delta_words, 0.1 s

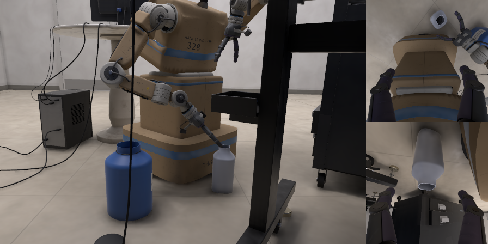R 142 314 1066, 68 73 9, -13 0 99, 126, tips 0 -73 146, 0 72 147. L 192 -20 1182, -16 98 16, -69 0 -73, 126, tips 0 75 146, 0 -74 147. Camera 547, 0 22 98, 100 -2 0

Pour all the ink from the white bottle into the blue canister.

R right 8 down 22 away 1 close 6t500505500i500496500 L down 1
